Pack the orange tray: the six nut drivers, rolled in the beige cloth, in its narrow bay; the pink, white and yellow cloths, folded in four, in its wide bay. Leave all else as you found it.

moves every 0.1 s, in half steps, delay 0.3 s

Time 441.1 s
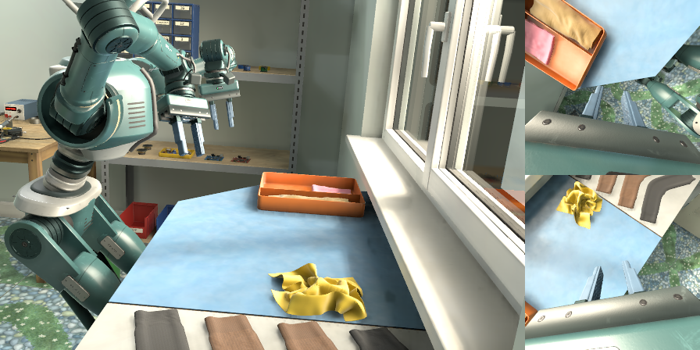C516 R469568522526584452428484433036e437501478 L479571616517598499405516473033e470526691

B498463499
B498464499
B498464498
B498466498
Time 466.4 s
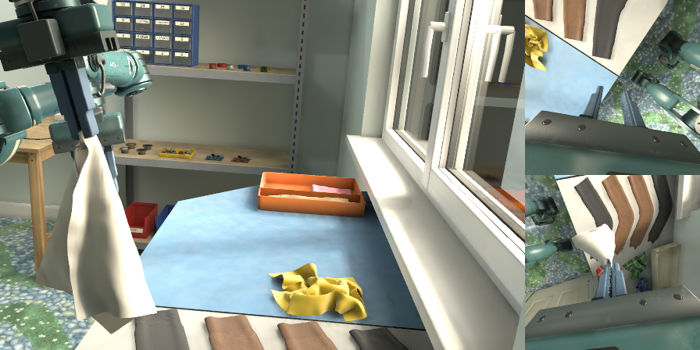C516 R457531386524597498597476493002e404498326 L440571454517598498405516475033e432526529

hold
hold
hold
hold
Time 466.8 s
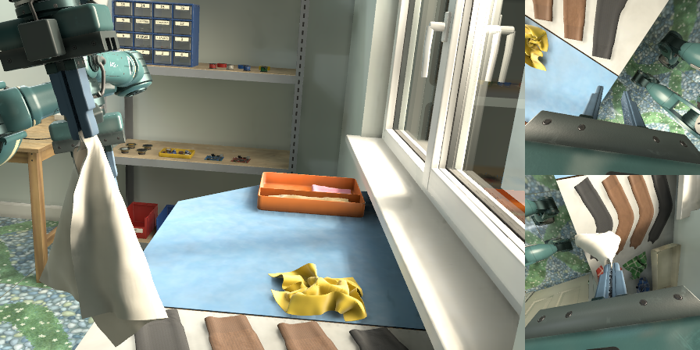C516 R457531386524597498597476493002e404498326 L440571454517598498405516475033e432526529

hold
hold
hold
hold
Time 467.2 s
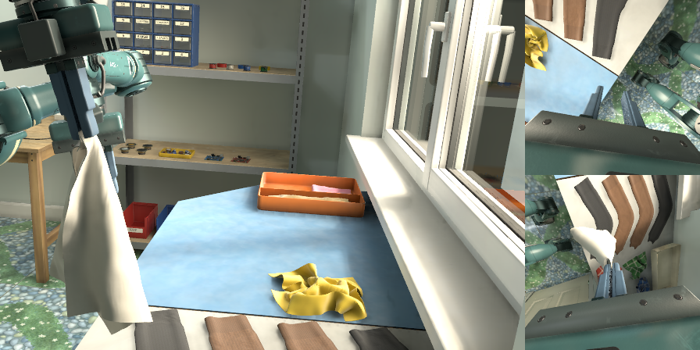C516 R457531386524597498597476493002e404498326 L440571454517598498405516475033e432526529

hold
hold
hold
hold
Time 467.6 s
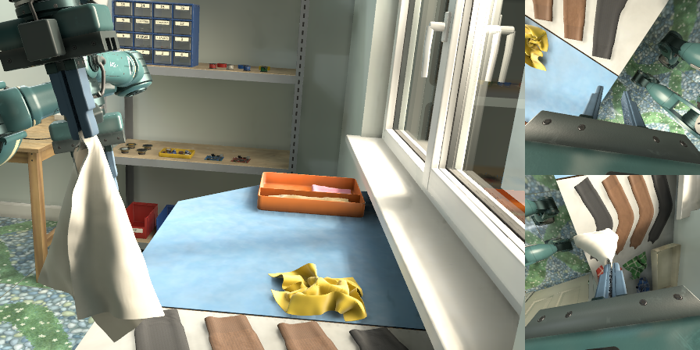C516 R457531386524597498597476493002e404498326 L440571454517598498405516475033e432526529

hold
hold
hold
hold
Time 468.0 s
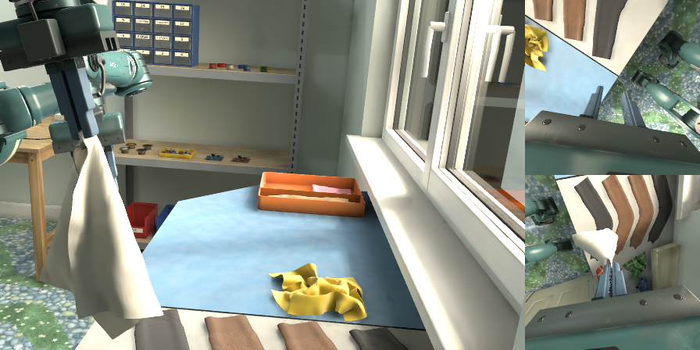C516 R457531386524597498597476493002e404498326 L440571454517598498405516475033e432526529

hold
hold
hold
hold
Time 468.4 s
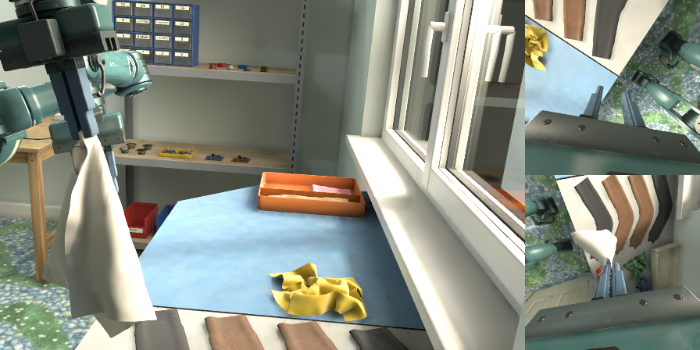C516 R457531386524597498597476493002e404498326 L440571454517598498405516475033e432526529

hold
hold
hold
hold
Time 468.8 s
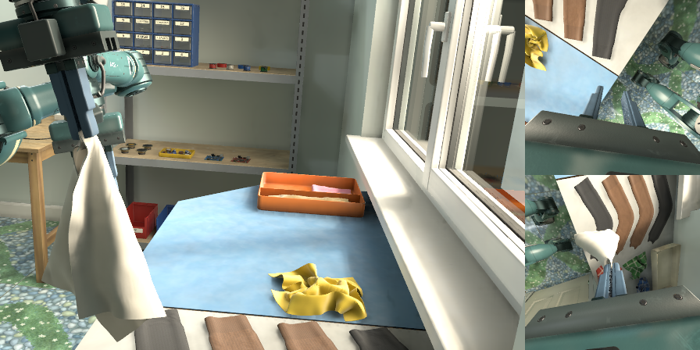C516 R457531386524597498597476493002e404498326 L440571454517598498405516475033e432526529

hold
hold
B500501500
B500505500
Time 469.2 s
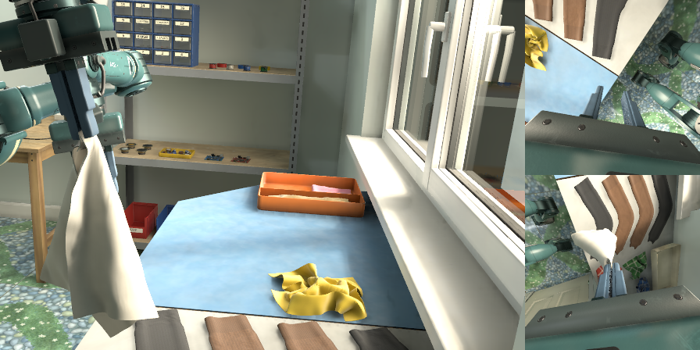C516 R457531386524597498597476493002e404498326 L440571454517598498405516475033e432526529

B500509500
B500512501
B500515501
B500518501
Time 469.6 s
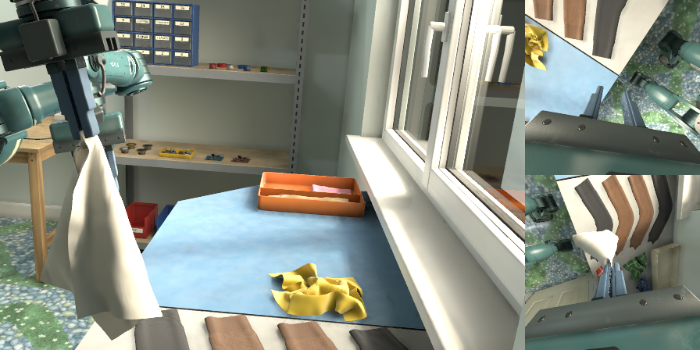C516 R458531387524597499597476493002e404498327 L440571455517598498405516475033e432526530

B500521501
B500524501
B500527501
B500529501
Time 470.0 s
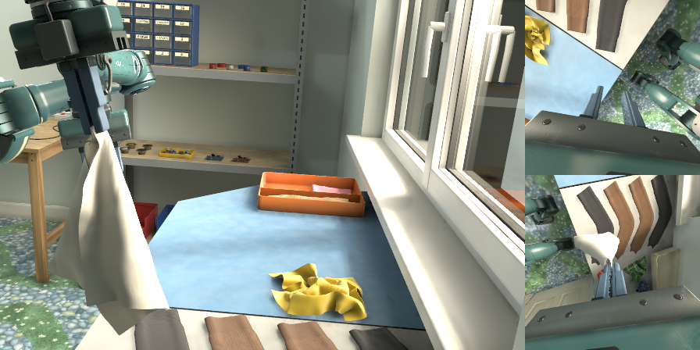C516 R458531395524597499597476493002e405498334 L440571463517598498405516475033e433526536

B500531502
B500533502
B500535502
B500536501
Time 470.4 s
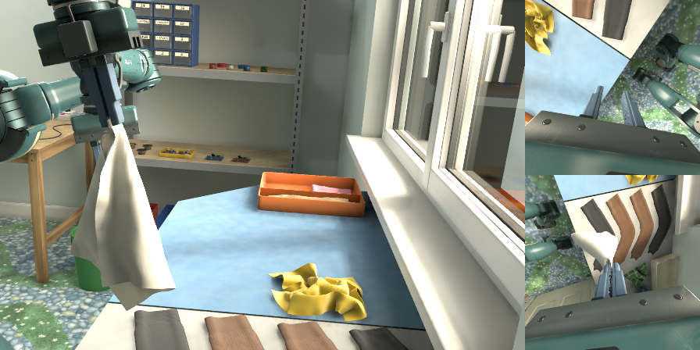C516 R460531407524597499597476494002e407498346 L441571475517598498405516474033e434526548

B500537501
B500538502
B500538502
B501538502
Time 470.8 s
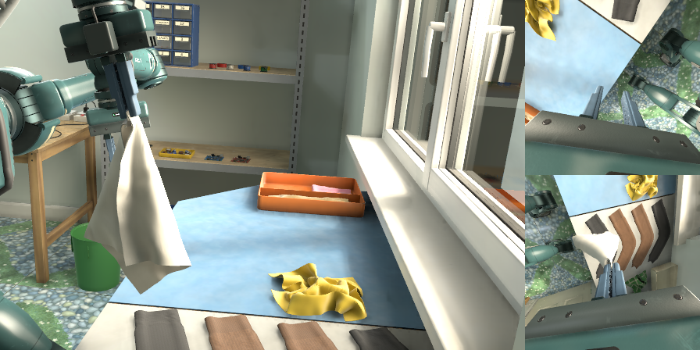C516 R461531422524597499597476494002e408498361 L442571489517598499405516474033e434526564

B501538502
B500538502
B500537502
B500535502
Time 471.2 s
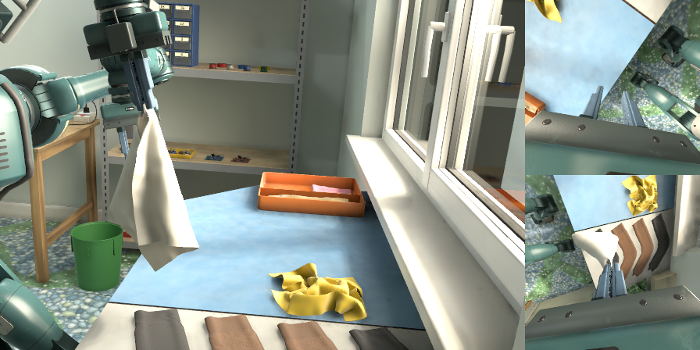C516 R463531441524597499597476495002e411498378 L444571508517598499405516473033e435526581

B500534501
B500532501
B500530501
B500528502
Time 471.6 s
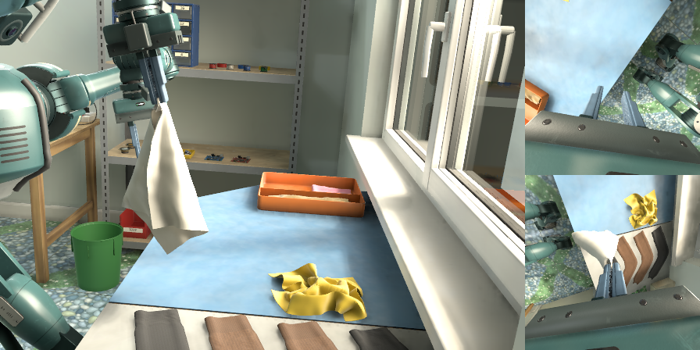C516 R465531458524597499597476495002e413498395 L445571525517598499405516473033e436526598

B500525501
B500522501
B500520501
B500517501
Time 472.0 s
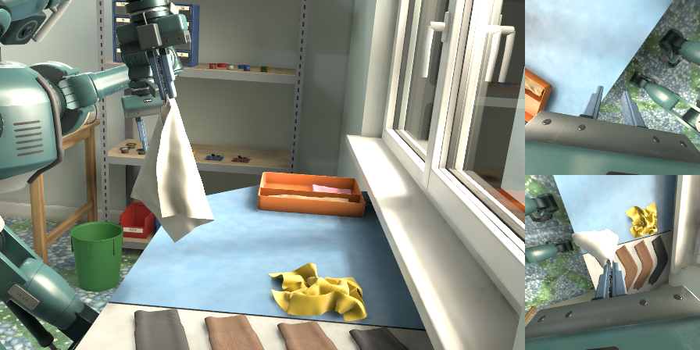C516 R466531471524597499597476496002e414498408 L446571539517598499405516472033e436526612

B500513501
B500510500
B500506500
B500503500
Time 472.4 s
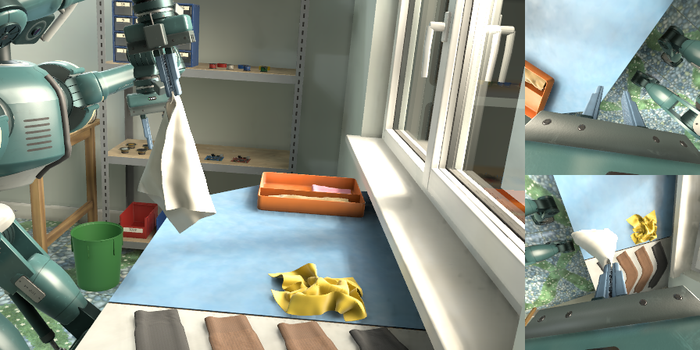C516 R466531480524597499597476496002e415498418 L446571547517598499405516472033e437526621

B501503500
B504507500
B508512500
B512518500
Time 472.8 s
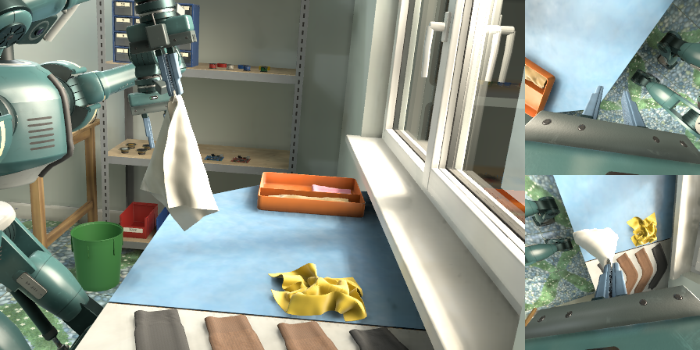C516 R466531482524597499597476496002e415498421 L446571549517598499405516472033e437526624

B516524500
B519529501
B520532501
B521533500
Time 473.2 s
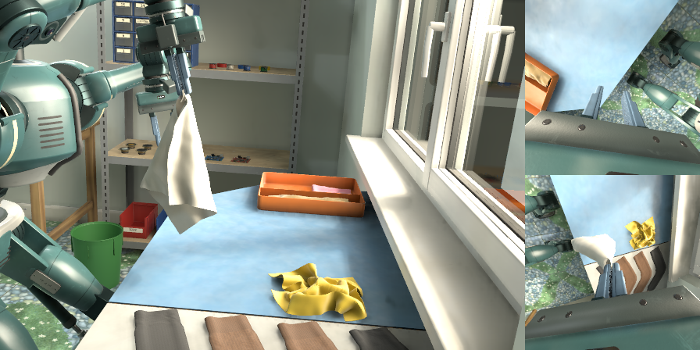C516 R470531487524597499597476496002e418498425 L450571554517598499405516472033e440526629

B522534500
B523534500
B522534500
B520532500
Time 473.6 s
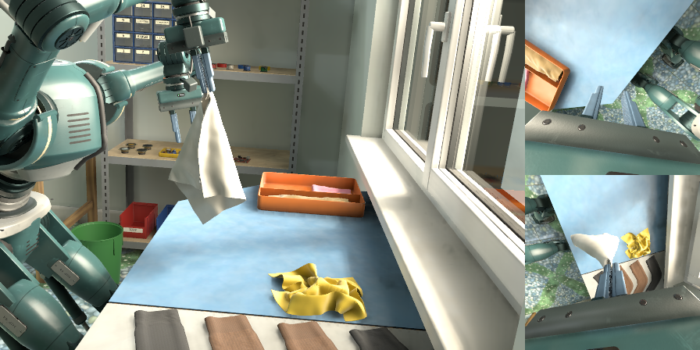C516 R481531502524597499597476496002e428498438 L461571569517598499405516472033e450526642

B518528500
B516524500
B513519500
B509514500
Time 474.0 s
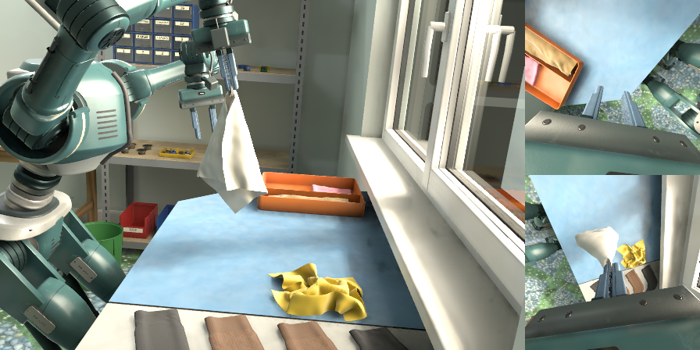C516 R490531514524597499597476496002e439498453 L470571582517598499405516472033e460526656

B505508500
hold
hold
hold
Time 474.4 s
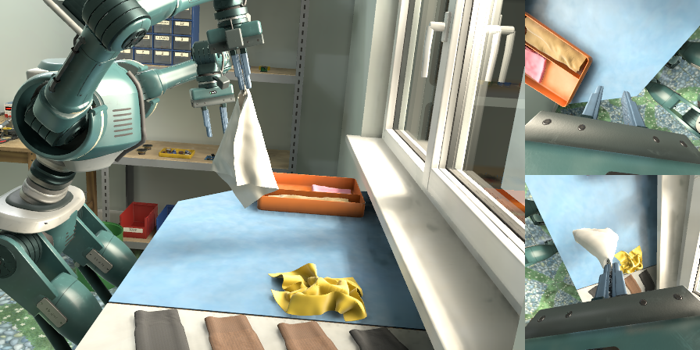C516 R497531523524597499597476496002e445498461 L477571591517598499405516472033e467526665

hold
hold
hold
hold
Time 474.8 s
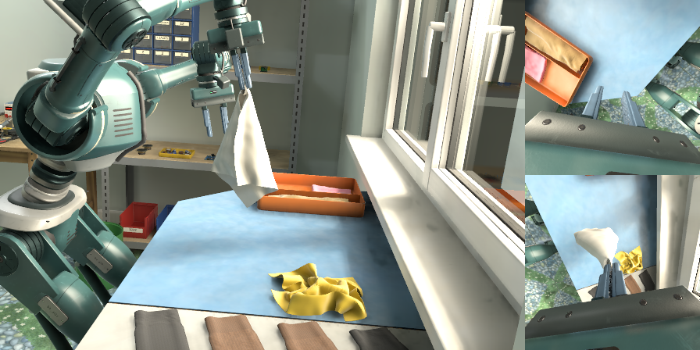C516 R497531523524597499597476496002e446498462 L477571590517598499405516472033e467526665

hold
hold
hold
hold
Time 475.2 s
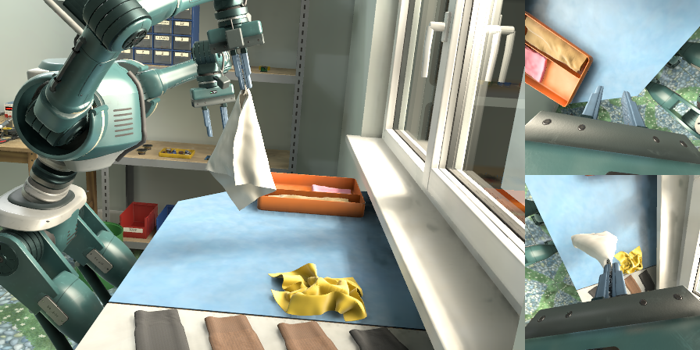C516 R497531523524597499597476496002e446498462 L477571591517598499405516472033e467526665

hold
hold
hold
hold
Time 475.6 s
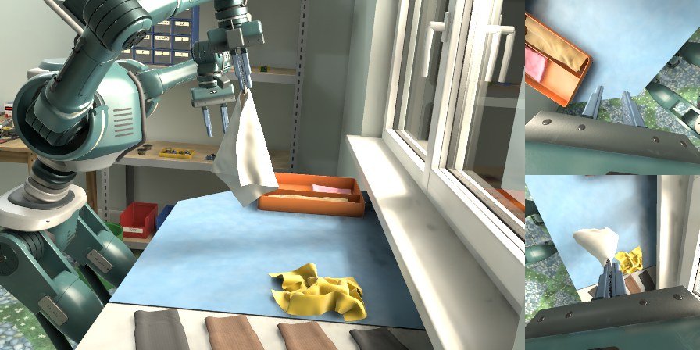C516 R497531523524597499597476496002e446498462 L477571591517598499405516472033e467526665

hold
hold
hold
hold
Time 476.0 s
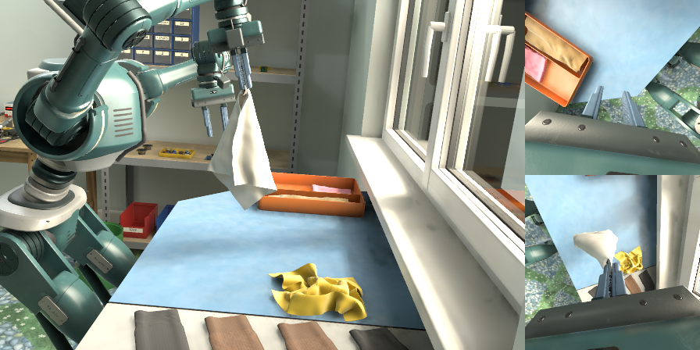C516 R497531523524597499597476496002e446498462 L477571591517598499405516472033e467526665

hold
hold
hold
hold
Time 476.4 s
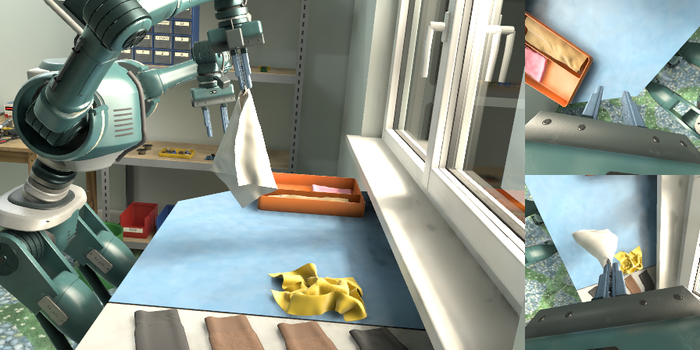C516 R497531523524597499597476496002e446498462 L477571591517598499405516472033e467526665

hold
hold
hold
hold
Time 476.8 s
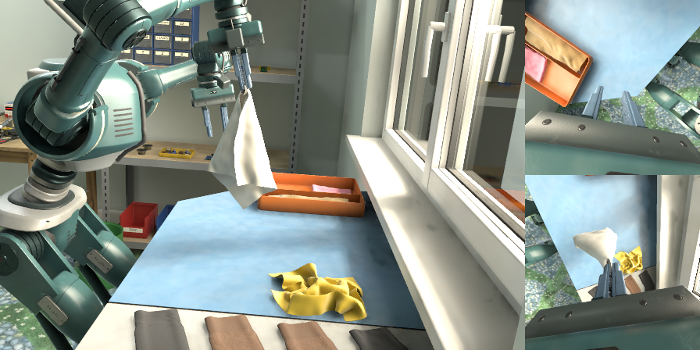C516 R497531523524597499597476496002e446498462 L477571591517598499405516472033e467526665

hold
hold
hold
hold
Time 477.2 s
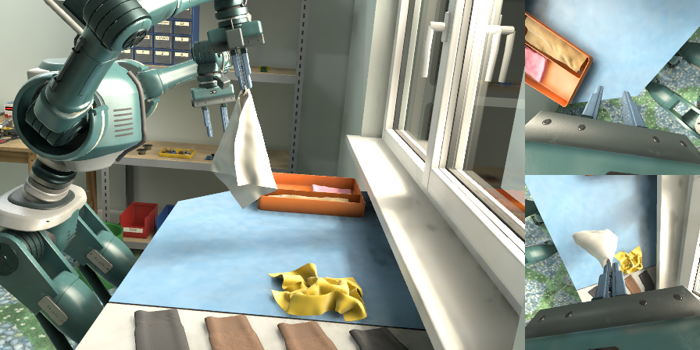C516 R497531523524597499597476496002e446498462 L477571591517598499405516472033e467526665

hold
hold
hold
R526502531499502498500
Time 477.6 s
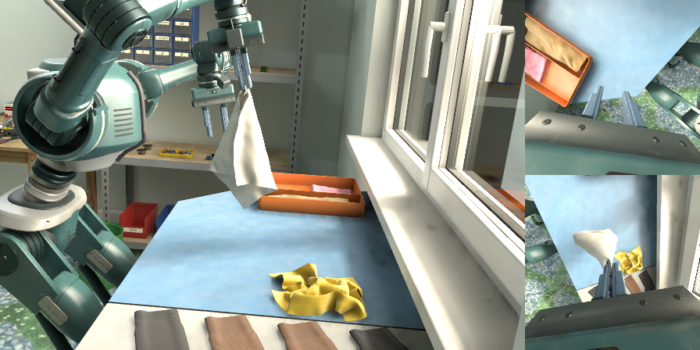C516 R497531523524597499597476496002e446498462 L477571591517598499405516472033e467526665

R551502564
R558506576500504497500
R555506569502504496500e535494572 L500500500500502500500
R552506561502504496500e529496568
R549508561502504496500e528502567 L500500500500502500500
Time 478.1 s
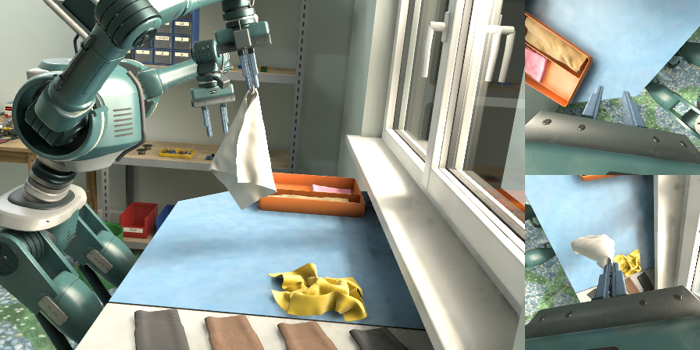C516 R501531528525597499597475495002e451497469 L477571590517598499405516472033e467526665

R545510556500504497500e526506563 L501500502500502500500
R540512550500504497500e522508559 L500500500500502500500
R536516543503504498500 L500500500500502500500
R531522537504506499500
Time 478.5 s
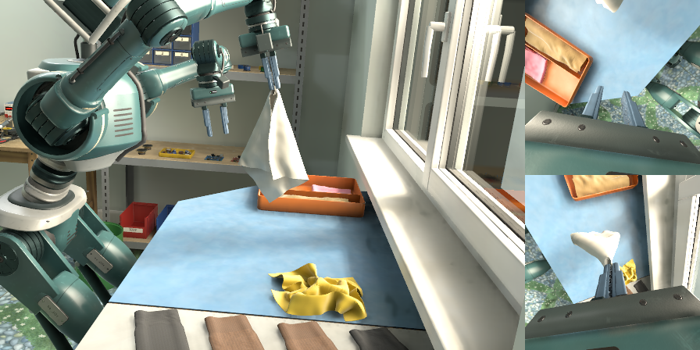C516 R514533544526596498596474492002e458496485 L477571591517598499405516473033e467526665

R526530531506506498500 L500500500500502500500
R521536524506506498500 L500500500500504500500
R508540511507506500500
R496544498506504501500 L500500500500502500500
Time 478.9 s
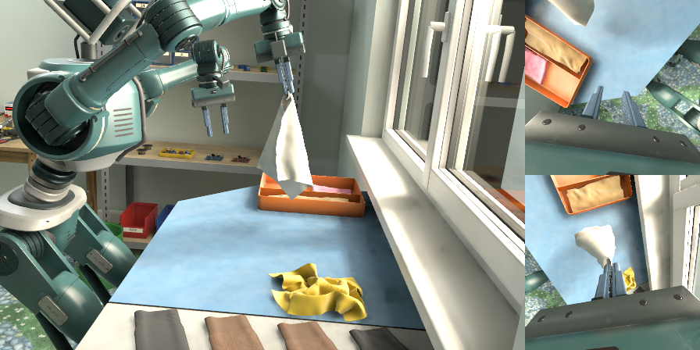C516 R522537554527596499596473488002e463499496 L477571591517598499405516474033e467527665

R483548485506504501500e501506462 L499500498503502500500
R473552478504504502500e496506452 L500500500503504500500
R465554471505502504500e494508446 L502502499500504500500
R461558469504504505500 L502504499500504500500
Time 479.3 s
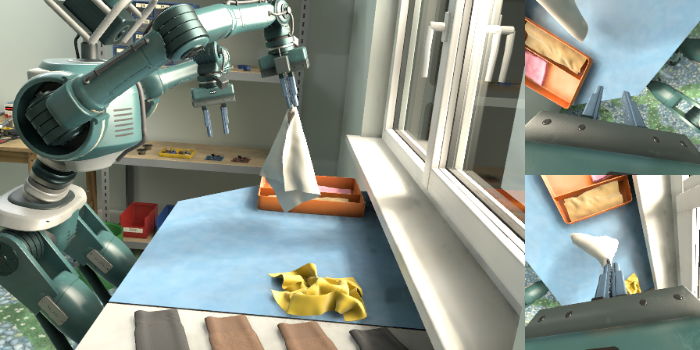C516 R525544557528596502595473483002e466503495 L477571591517598498404516476033e467527666

R461556469504504505500 L503506498501506502500
R461560469502504503500 L506508498501508502500
R460562468501504504500 L506510498502510503500
R458564464501504504500e491514459 L506512498502510503500
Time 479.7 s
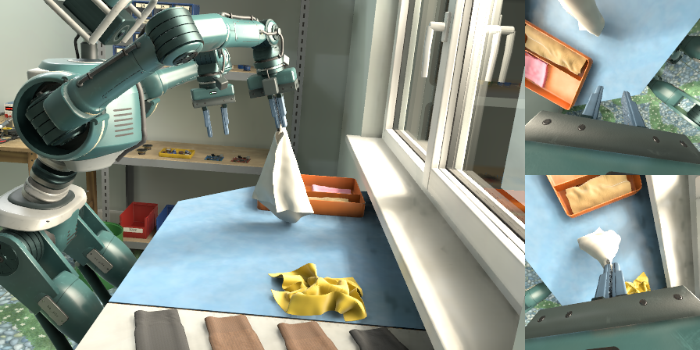C516 R518556552526596504595475480002e464505484 L477571591517599499404517479033e468527665

R457566463501504504500e488514458 L509514496502510503500
R455568464502504506500e490518460 L509516496502512503500
R455568464502504506500 L511516494502512503500
R455568464501504504500 L511518494501514504500
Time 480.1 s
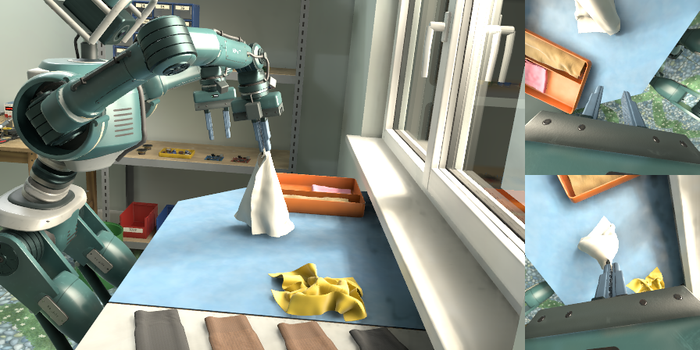C516 R509570545524597505595478477002e463508474 L478573590515599499402515486033e469528664

R455566464499504506500 L511518494501514504500
R456564466500504507500 L514520495501514504500
R456564466499504508500 L514520495502514506500
R459562466496504508500e496518478 L514522495504514505500
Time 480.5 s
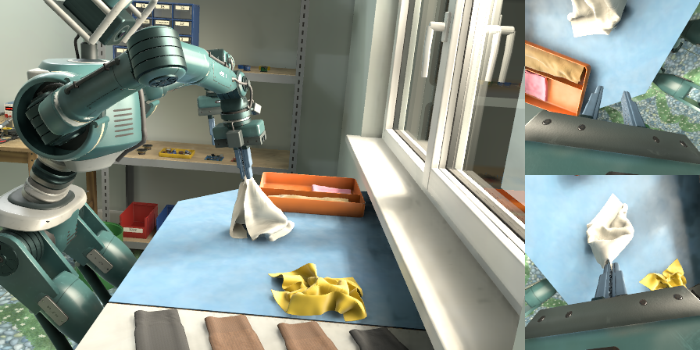C516 R498587536520598506595482473002e461513465 L481577589512599499401512497033e470531663

R460560468496504508500e498516487 L514522495502516503500
R459558469494504509500 L512522493501516504500
R457558467494502509500 L514522492502516506500
R461556469494502509500 L514520495502516506500
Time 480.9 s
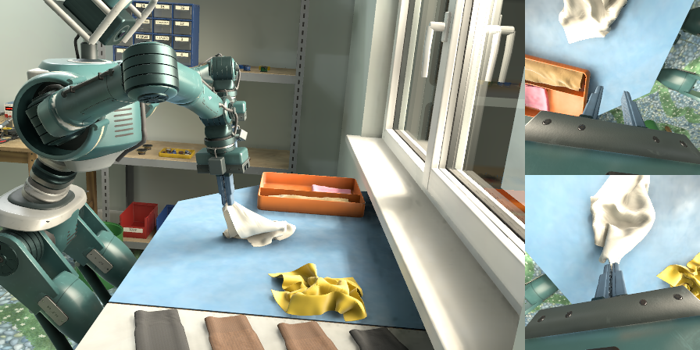C516 R488601528515599504595487471002e459519459 L484582588508600500401508508033e472534662

R475534481495502506500 L508512497500510503500
hold
L500500500
hold
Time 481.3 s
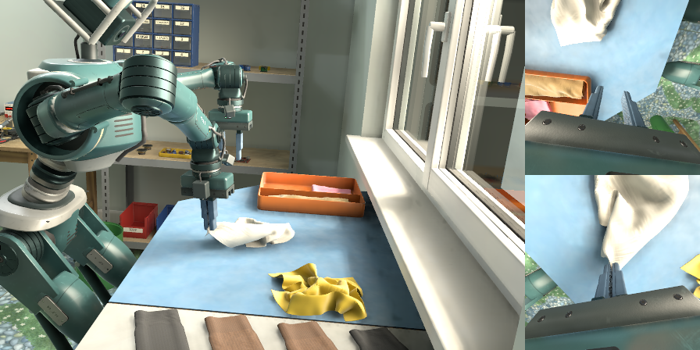C516 R480612522509600501595492469002e459524456 L486586586504600500402504519033e474537660

hold
R500500500
L501500502
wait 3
R510474503502498499500 L500500497493498500503
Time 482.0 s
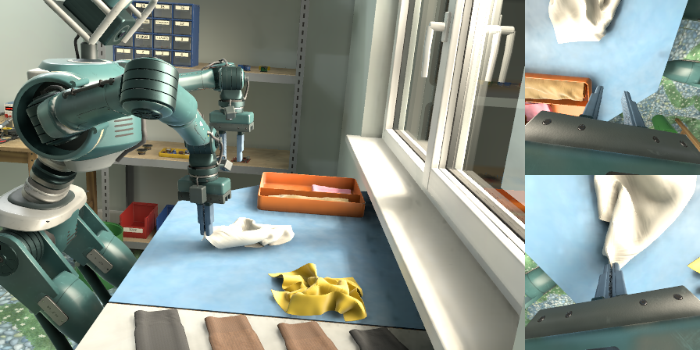C516 R478615521507600499595493469002e460524456 L487587586504600500402504521033e474537660

R522446506500494497500 L500498493487498500504
R525436506499494496500 L498498494484498502500
R524436505499494496500e485466504 L498498491481496502500
R522436506499492496500 L498498491480496500500
R522434506499492496500 L498498491478496501504
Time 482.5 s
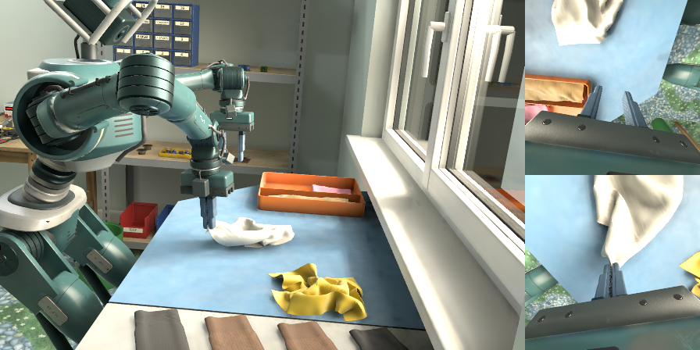C516 R480609521508600500595492471002e458522455 L487587585504600495402505520037e473538662

R524434505499494496500 L500498490477496503500
R524432505499494496500 L499498488477496503500
R524430505496494495500e488472507 L497498490476496501500
R525428503496492495500e487470510 L497498490474496502504
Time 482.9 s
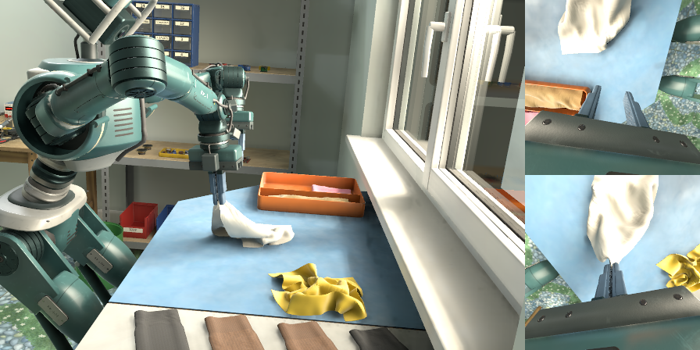C516 R485596522511599500596489475002e455516455 L487587584503598482402506517041e470541667

R526424505499492496500e486474508 L499498488474496502500
R528424504499492496500e489476508 L499498486474496502500e474514525
R525424503498492494500e491476512 L498498487472496503500e473512523
R524424505498494494500e491478512 L497498490474496505503
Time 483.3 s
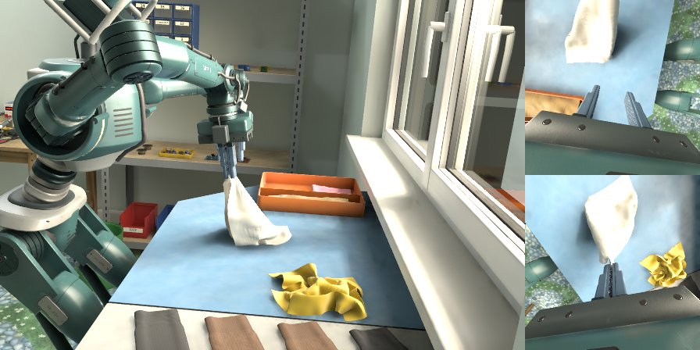C516 R491579523515599499597485481002e452510457 L486586581502593462401507512045e464546673

R522428503499494496500e492480513 L499498488474496505500
R518436501499494496500e494482512 L499498488475496504500
R513444500499496496500e494484509 L499498488475496504500
R507450500498496497500e494484509 L499498488475498504504
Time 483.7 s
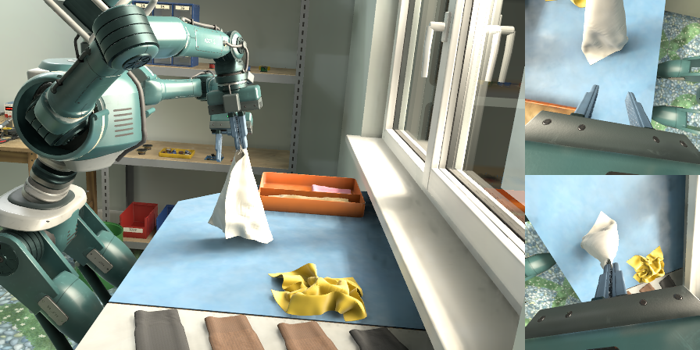C516 R496564524519598499597481486002e450505459 L486586578501584446401507508048e459549678

R507454500e494486509 L499498488477498503500
R507458500500498497500e494488509 L498500491478498504500
R507460500500498497500 L498500491478498504500
R504460499499498496500 L498498491480498503500
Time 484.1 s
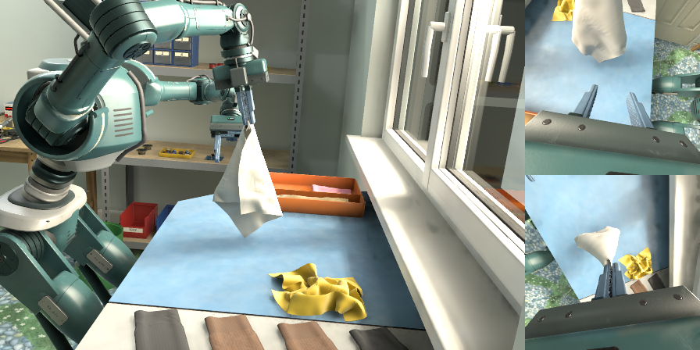C516 R500549524522598498597478490002e448501461 L485585575500571430400504504052e454553681

R504464499 L498498491482498503500
R503468500499498498500 L498498494487498502503
R503482500 L500500497491498502500
hold
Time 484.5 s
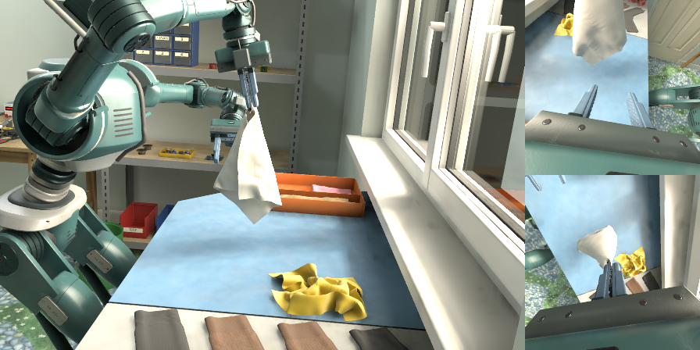C516 R501540524524597498597476492002e447498463 L485585573500559419400502501052e450556684

hold
hold
hold
hold
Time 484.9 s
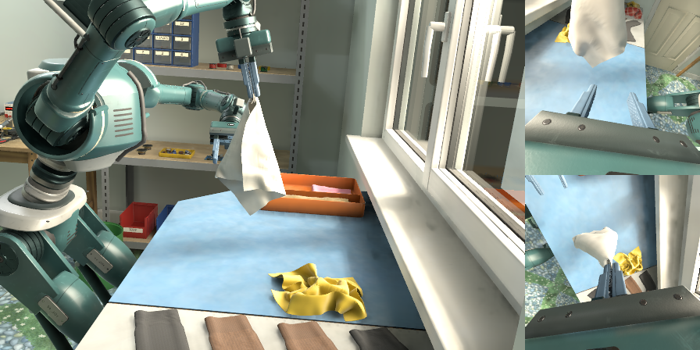C516 R502535524524597498597476493002e447497464 L485585573500553415400500500055e448558684

hold
hold
hold
hold
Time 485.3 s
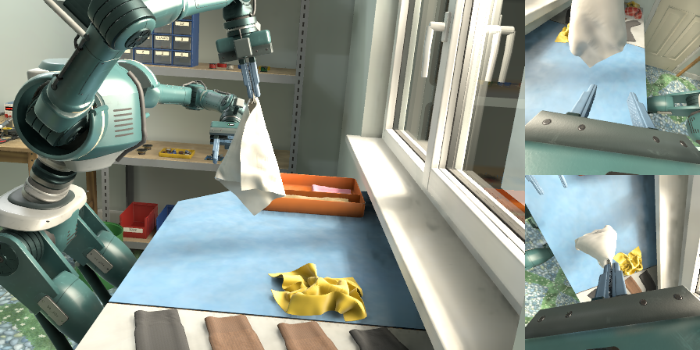C516 R502535524524597498597476493002e447497464 L485585573500553415400500500055e448558684

hold
hold
hold
hold
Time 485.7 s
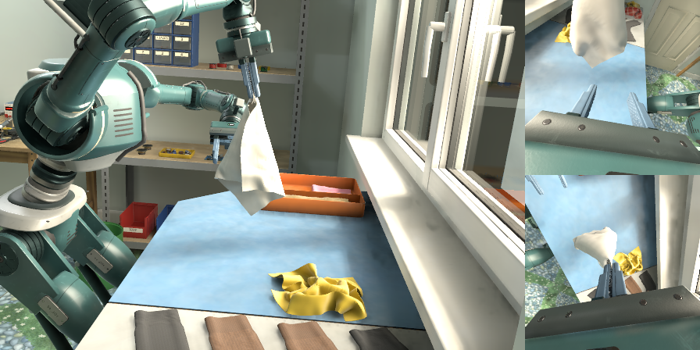C516 R502536524524597498597476493002e447497464 L485585573500553415400500500055e448558684

hold
hold
hold
hold
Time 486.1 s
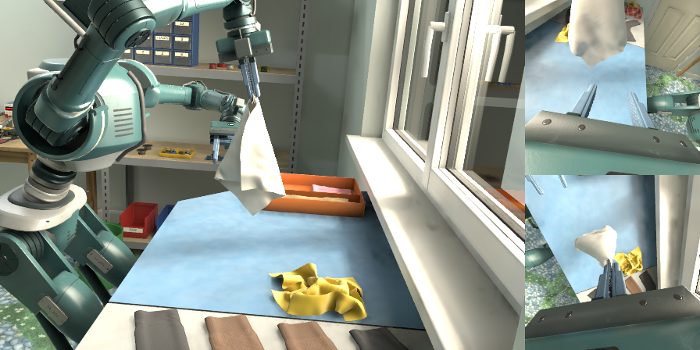C516 R502536524524597498597476493002e447497464 L485585573500553415400500500055e448558684

hold
hold
hold
hold
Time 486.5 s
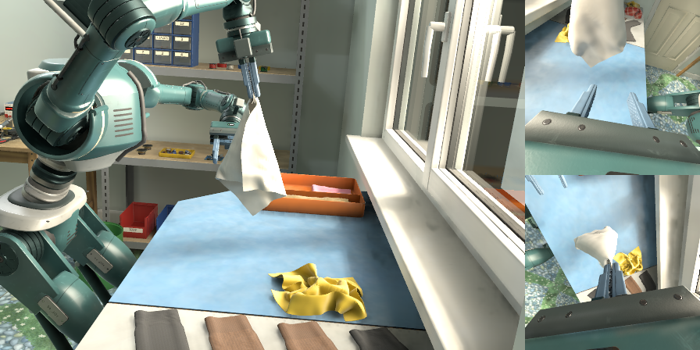C516 R502535524524597498597476493002e447497464 L485585573500553415400500500055e448558684

hold
hold
hold
hold
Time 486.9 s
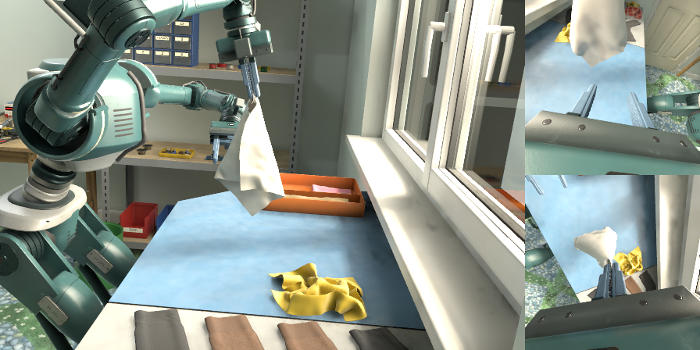C516 R502535524524597498597476493002e447497464 L485585573500553415400500500055e448558684

hold
hold
hold
hold
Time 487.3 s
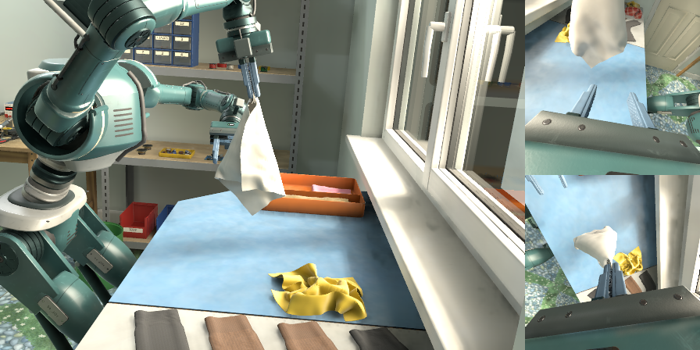C516 R502535524524597498597476493002e447497464 L485585573500553415400500500055e448558684

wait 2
L491490474499490498496
L484480449496480498493
L482476441494478499500
L482480443492480499497
